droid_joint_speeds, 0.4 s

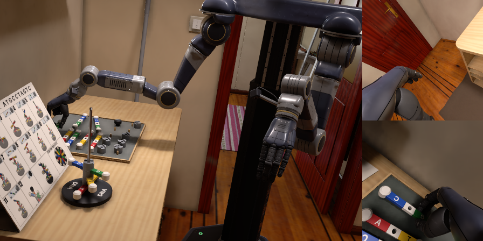R joints 64 32 -2 63 -4 -57 8, 335 -704 804, 0 0 -100, 35 -93 0, 10, tips 16 34 124, 23 60 125, 7 59 125, -10 40 60, -21 40 55. L joints -9 18 -5 114 -7 -96 12, 472 125 951, 0 0 -100, -100 0 0, 96, tips 15 12 123, 21 -106 124, 4 -106 125, -13 -107 122, -28 -104 102. Torso joints 615. Base. Camera 1460 254 1417, -87 -35 -35, -41 90 12

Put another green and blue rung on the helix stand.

[0.18, -0.16, -0.10, 1.00, 0.41, -0.83, -0.57, 1.00, 0.000, 0.000, 0.000, 0.000, 0.000, 0.000, 0.000, 0.000, 0.000, 0.000, 0.002, -0.003, -0.001, 0.003, -0.005, 0.00, 0.00, 0.00, 0.00, 0.00, 0.00, 0.00, 0.00, 0.000, 0.000, 0.000, 0.000, 0.000, 0.000, 0.000, 0.000, 0.000, 0.000, 0.000, 0.000, 0.000, 0.000, 0.000, 0.001, 0.000, 0.000, 0.000]
